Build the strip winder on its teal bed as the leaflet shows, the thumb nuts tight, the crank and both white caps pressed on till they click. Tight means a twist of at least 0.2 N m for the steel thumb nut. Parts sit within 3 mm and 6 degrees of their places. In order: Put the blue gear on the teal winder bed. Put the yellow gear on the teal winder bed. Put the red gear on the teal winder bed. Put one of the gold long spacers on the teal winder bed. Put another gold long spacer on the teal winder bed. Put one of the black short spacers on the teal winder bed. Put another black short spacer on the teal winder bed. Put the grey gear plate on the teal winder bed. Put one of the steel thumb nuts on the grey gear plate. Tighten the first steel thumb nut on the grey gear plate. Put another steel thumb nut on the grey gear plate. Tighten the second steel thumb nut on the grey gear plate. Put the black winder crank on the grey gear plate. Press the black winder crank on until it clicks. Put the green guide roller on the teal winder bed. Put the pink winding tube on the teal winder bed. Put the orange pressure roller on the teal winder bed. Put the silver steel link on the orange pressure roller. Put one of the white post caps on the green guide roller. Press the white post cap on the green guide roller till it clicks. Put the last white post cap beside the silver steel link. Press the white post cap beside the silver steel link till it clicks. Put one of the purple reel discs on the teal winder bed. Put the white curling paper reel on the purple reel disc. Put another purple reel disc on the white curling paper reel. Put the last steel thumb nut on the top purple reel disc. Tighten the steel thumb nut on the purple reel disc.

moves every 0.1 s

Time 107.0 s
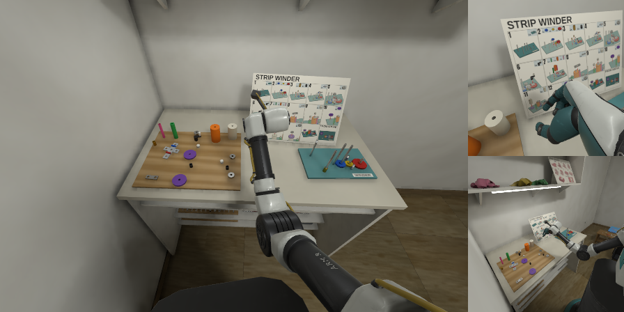C546 R523617405456580541568500573014t515527624i515567625m506544574r490541566l479539559e526612294 E492543

R456506521503498503500
R471503513
R489500504
R500498499501500500500
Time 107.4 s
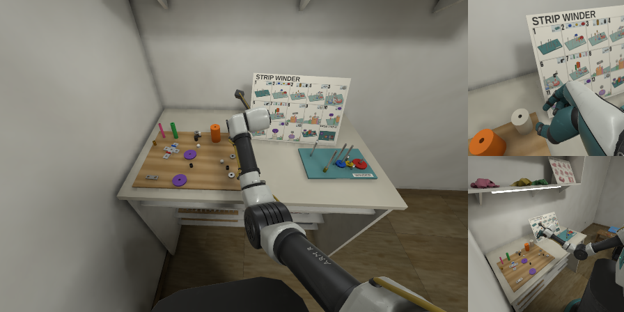C546 R511619411453578542567500574014t515527624i515567625m506544574r490541566l479539559e520607296 E492543

hold
hold
B502500507
B505501521
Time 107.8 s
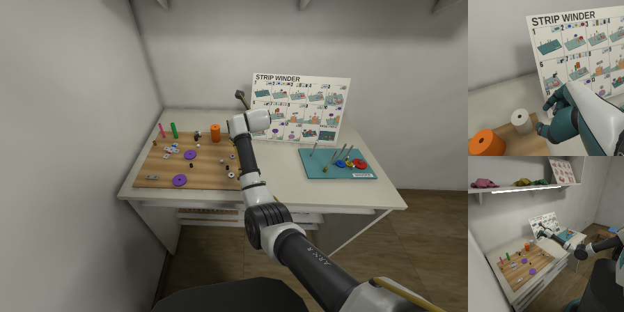C546 R511619412453578542567500574014t515527624i515567625m506544574r490541566l479539559e520608296 E492543

B509502536
B512503550
B515504561
B517505569
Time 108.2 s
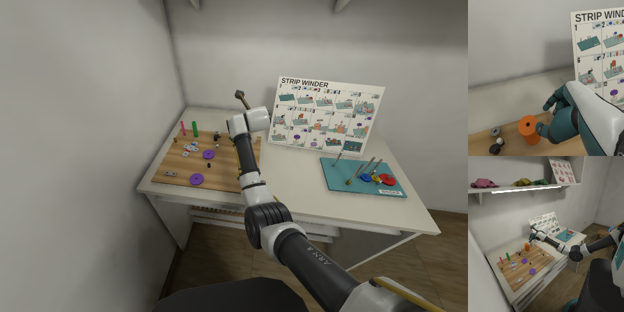C546 R511619412453578542567500574014t515527624i515567625m506544574r490541566l479539559e519607296 E492543

B517505573
B518505576
B517505572
B516504567
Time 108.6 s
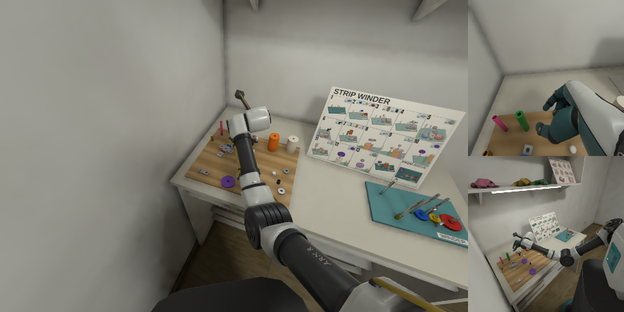C546 R511619411453578542567500574014t515527624i515567625m506544574r490541566l479539559e520608296 E492543

B513503557
B511503547
B508502532
B504501517
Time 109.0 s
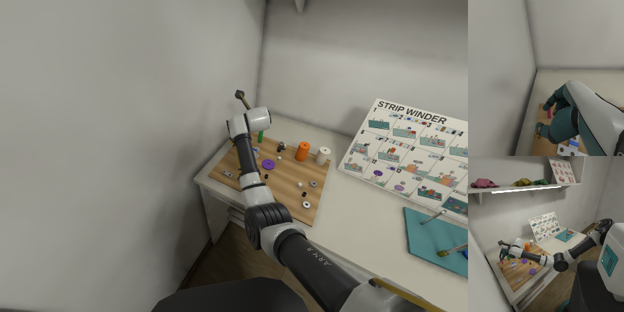C546 R512619411453578542567500574014t515527624i515567625m506544574r490541566l479539559e520608295 E492543

hold
hold
hold
hold
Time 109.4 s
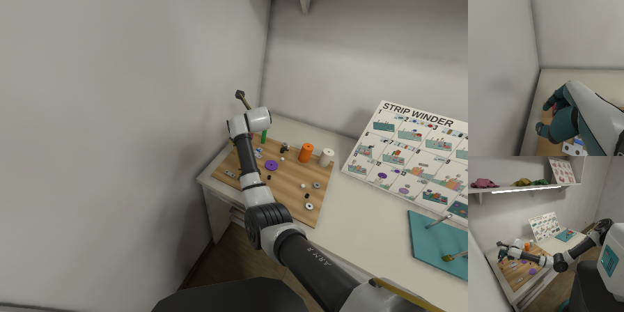C546 R511619411453578542567500574014t515527624i515567625m506544574r490541566l479539559e520608296 E492543

hold
hold
hold
R499501499
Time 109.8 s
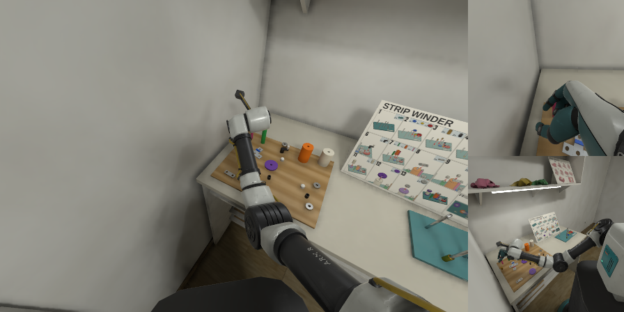C546 R511619411453578542567500574014t515527624i515567625m506544574r490541566l479539559e520608296 E492543

R498515499
R497531499
R497537499500499500500
R497533499
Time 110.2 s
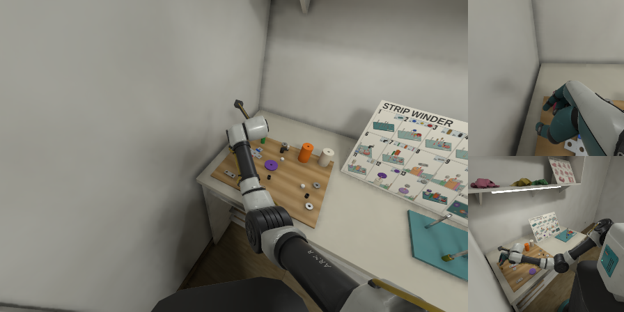C546 R511630412453578542566500575014t515527624i515567625m506544574r490541566l479539559e521610294 E492543

R498527499
R499524499
R500517499
R500510499
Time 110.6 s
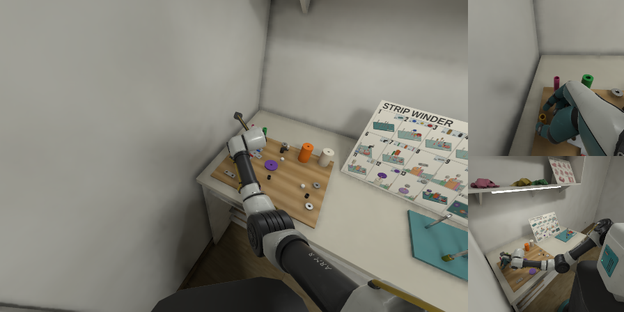C546 R510641412453578542566500575014t515527624i515567625m506544574r490541566l479539559e522611293 E492543

R500504499
hold
hold
hold
Rt500505500i500495500
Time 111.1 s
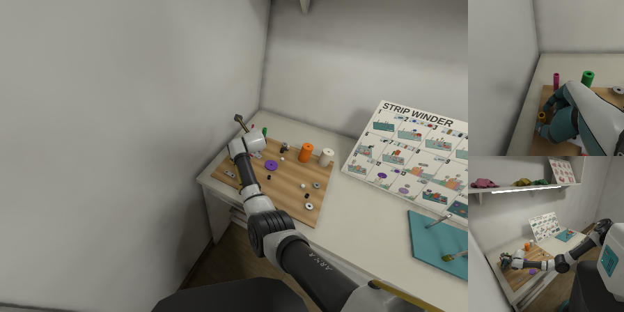C546 R511642412453578542566500575014t515527624i515567625m506544574r490541566l479539559e522612293 E492543

hold
Ri500495500
Rt500504500i501495500
Rt500504500i501495500
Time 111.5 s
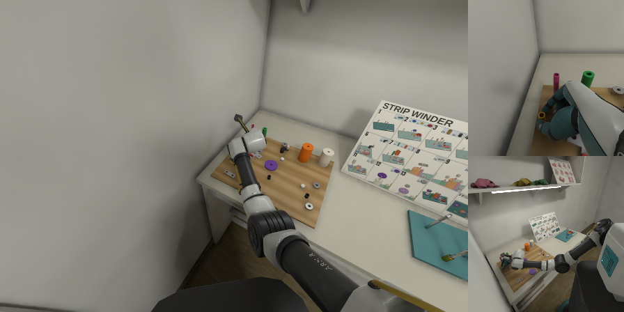C546 R511642412453578542566500575006t515532624i515561626m506544574r490541566l479539559e522611293 E492543

Rt500504500i501495500
Rt500499500i500496500
Rt500504499i500495499m500500499r500500499
Rt501508497i501492497m500500497r500500497l501501498
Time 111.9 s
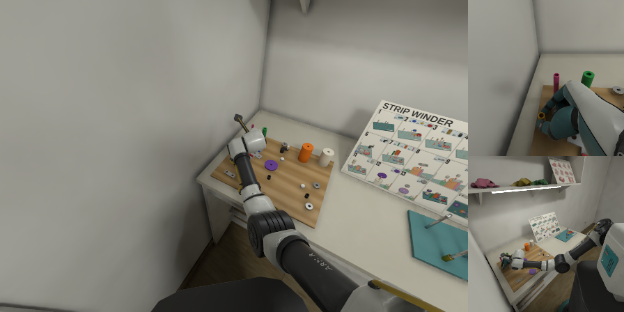C546 R510642412453578542566500575003t515533625i516558626m506544574r490541566l479539559e522611293 E492543

Rt501509497
R499489498t501510497i501492497m500500497r500500497l501500497
R500473498m500500497r500500497l500500498
R507461495500497500500t501509498m500500497l500500498
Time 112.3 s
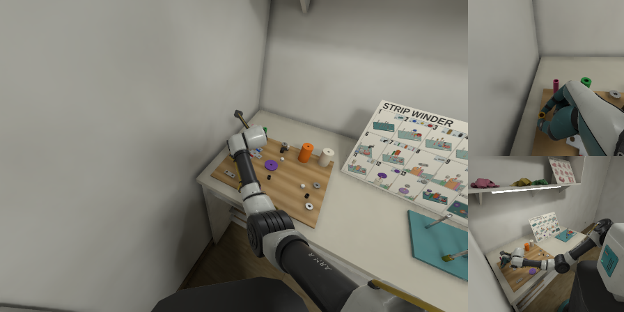C546 R511635411453578542566500575002t515534624i516558625m506544570r490541562l479539556e521611293 E492543

R517459490500492500500m500500497r500500497l500500498
R530466482500486500500
R540476477500481500500m500500497r500500497l500501498
R547483473500478500500
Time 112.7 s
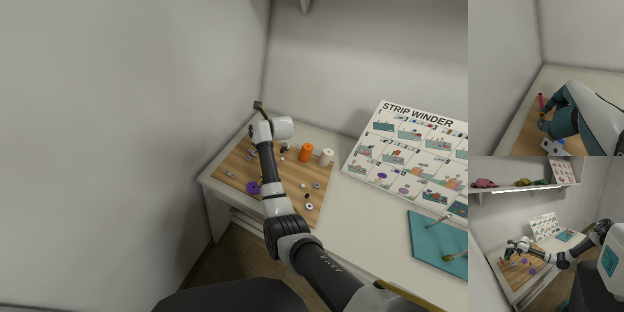C546 R524624404445578531549500587002t515534624i516558625m507544567r490540559l479540553e532615292 E492543

R549484472500476500500
R548485471500476500500m500500497r500501499l500501499
R548485471500476500500
R548485471499477500500
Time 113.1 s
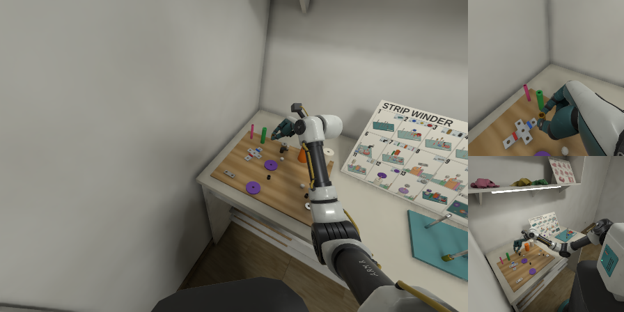C546 R543618391438578511517499599002t515534624i516558625m507544564r490541558l478541552e561616289 E492543

R548485472499477500500r499501499l500501499
R548485472500477501500
R548485472500477501500
R548485472499477501500
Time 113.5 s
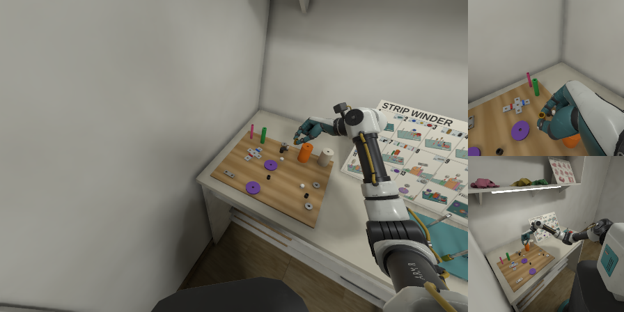C546 R563613379438578490484500599002t515534624i516558625m507544563r490542557l478542552e588605285 E492543

R548485472499477500500
R548484472500477500500
R548484472500477501500
R537487478500482501500
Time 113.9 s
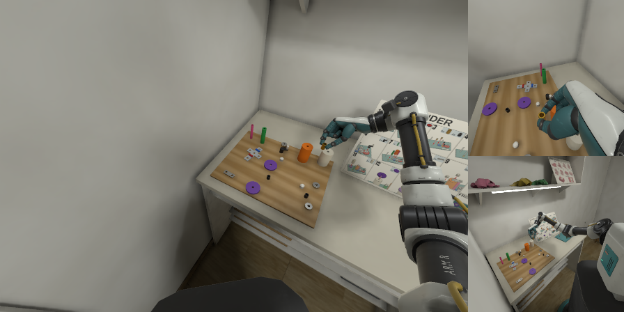C546 R583607368444578471453500588002t515534624i516558625m507544563r490542557l478542552e598591286 E492543

R518493488
R504497495
hold
hold
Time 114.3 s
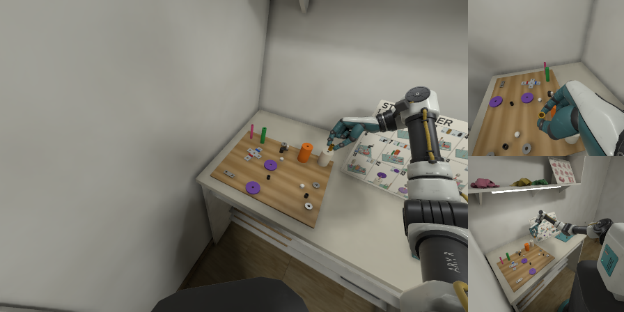C546 R585606366446578468449500586002t515534624i516558625m507544563r490542557l478542552e599588287 E492543

B499499497
B498495487
B495489472
B492484457
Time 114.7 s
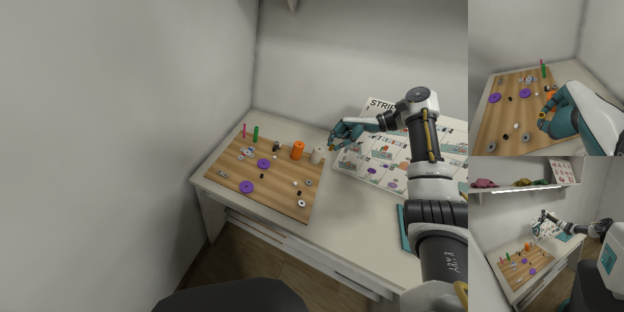C546 R586606365446578468449500586002t515534624i516558625m507544563r490542557l478542552e599588288 E492543

B490480444
B488476434
B487474429
B486472426
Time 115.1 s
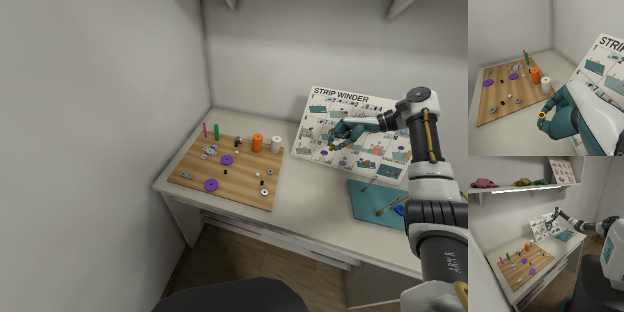C546 R586607365445578468450500586002t515534624i516558625m507544563r490542557l478542552e596588290 E492543

B486472425
B486474430
B488477437
B490481445
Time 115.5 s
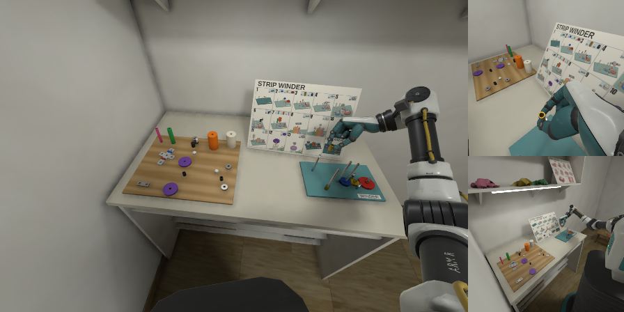C546 R585606366445578468450500586002t515534624i516558625m507544563r490542557l478542552e596588290 E492543

B493485458
B495490474
B498496489
hold
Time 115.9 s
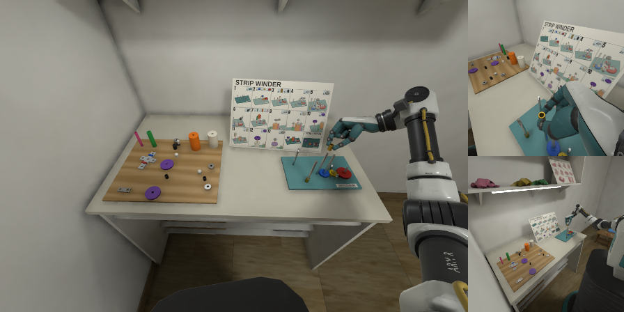C546 R585606366445577468450500586002t515534624i516558625m507544563r490542557l478542552e598588288 E492543

R497498500500499499500
R499499499
hold
hold
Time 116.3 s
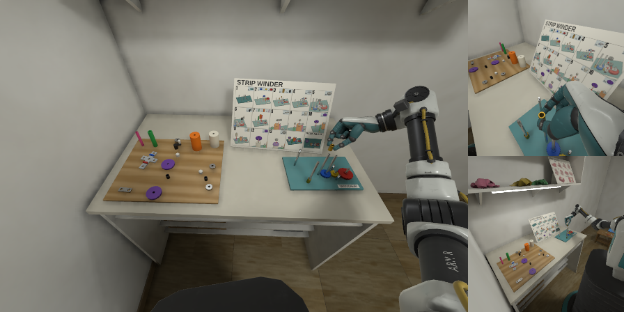C546 R585607366446578468449500586002t515534624i516558625m507544563r490542557l478542552e599588288 E492543

hold
hold
hold
R500502498
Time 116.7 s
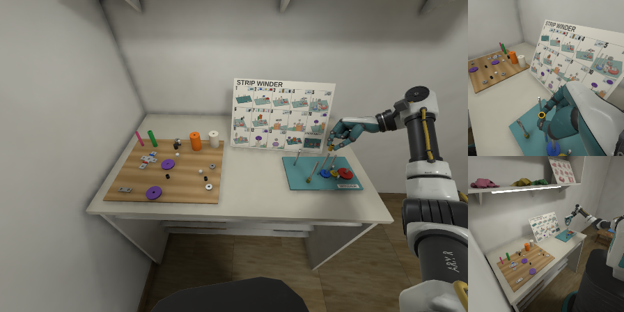C546 R585607366446578468449500586002t515534624i516558625m507544563r490542557l478542552e599588288 E492543

R502506498500501500500
R502508498
R500507498
R498506498
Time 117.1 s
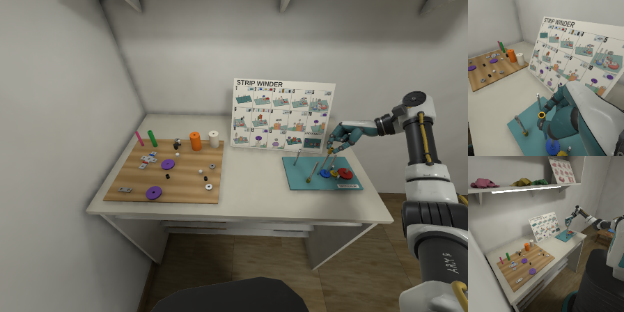C546 R586611366446578468450500586002t515534624i516558625m507544563r490542557l478542552e599589287 E492543

R498506498
hold
R499500499
hold
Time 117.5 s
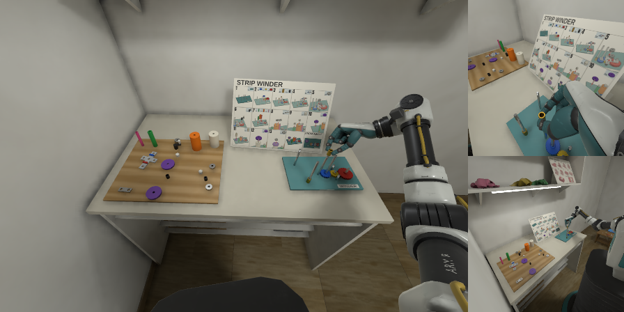C546 R586612366446578468450500586002t515534624i516558625m507544563r490542557l478542552e599590287 E492543

hold
R499510498
R499523498
R499530498
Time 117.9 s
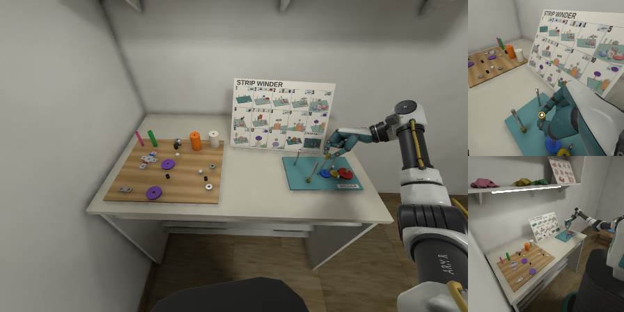C546 R586619366446578468450500586002t515534624i516558625m507544563r490542557l478542552e598591287 E492543

R499529499
R499529499
R499529499
R499530499
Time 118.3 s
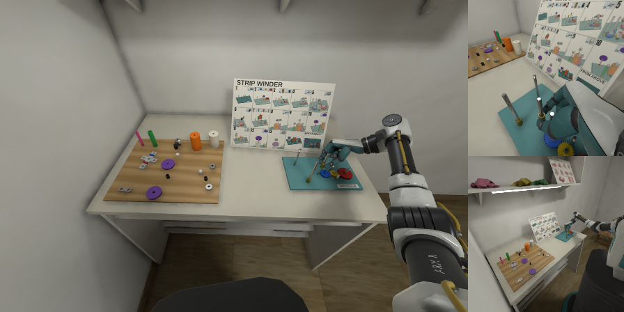C546 R586632366446578468450500586002t516534624i516558625m507544563r490542557l478542552e595594288 E492543

R498528499
R498521499
R499512499
R499504499
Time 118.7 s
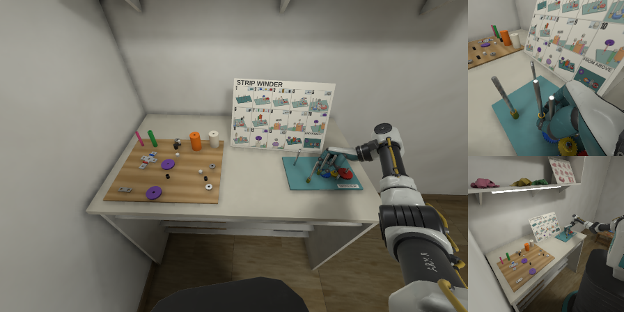C546 R586640366445578468450500587002t516534624i516557625m507544563r490542557l478542552e592596289 E492543

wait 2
Rt500507498i501494498
Rt500502499i500498499
Rt500499500i500501500
Rt500497500i500503500
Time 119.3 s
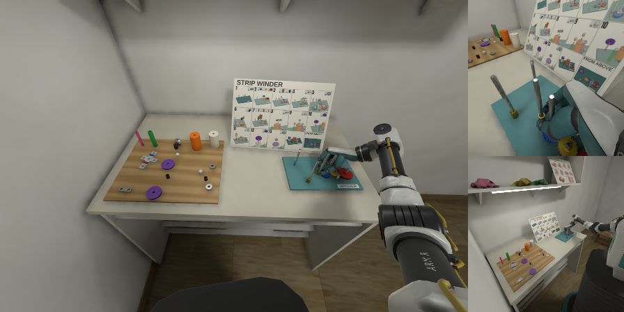C546 R586641366446578468450500586004t516532624i516558625m507544563r490542557l478542552e592596289 E492543

Rt500496500i499504500
hold
hold
Rt500501500i500502500m500500503r500499502l501498502
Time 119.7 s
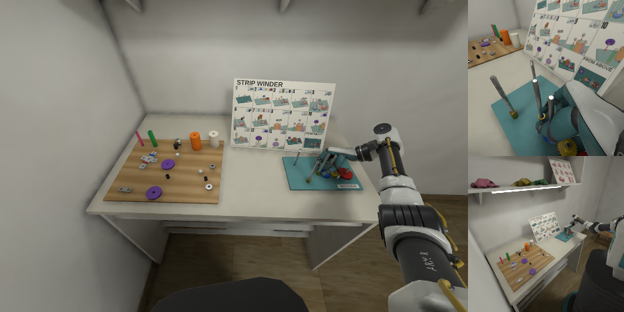C546 R586640366446578468450500586010t516529624i515562625m507544563r490542557l478542552e592596289 E492543

R499495498m500499504r501497504l500499503
R499482498m500498505r500499506l500498505
R499469498m500500507
R499461498r500500502l500500503
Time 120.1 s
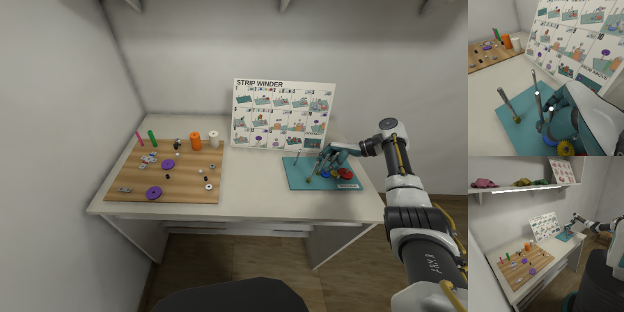C546 R586632366446578468450500586008t516530625i515564625m507543570r490540563l478540557e594595288 E492543

R498460498r500500502l501500502
R498460498m499500502r500500502
R498460499m499500502r500500502l501500501
R493460500501499500500r500500502l500500501
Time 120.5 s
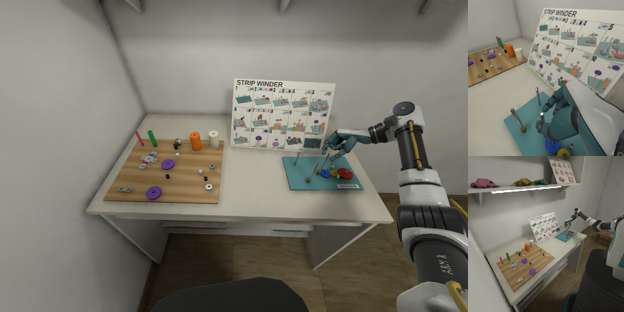C546 R586616366446578468450500586009t516530625i515564625m506543574r490540565l479540558e598592287 E492543

R485461502502497498500
R470471505503494495500t499500500
R456483509504492493500
R449494511505491493500l501499501
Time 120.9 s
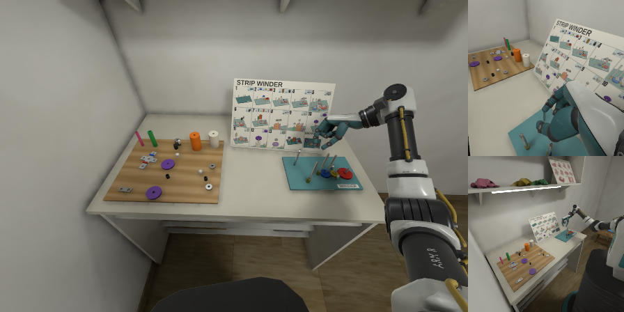C546 R573607369455583468442500582009t515530625i516564625m506543574r490540566l478540559e593592291 E492543

R447500511506490492500
R446502511507490492500
R446503510507490492500
R446503510507490493500
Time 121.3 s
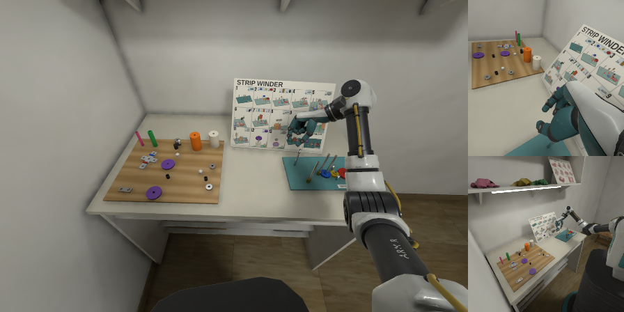C546 R551609374469590471431500572009t515530625i516564625m506543574r490540566l479539560e577598299 E492543

R446503510507490493500
R446503510508490493500
R446503510508490493500
R447503510508490493500
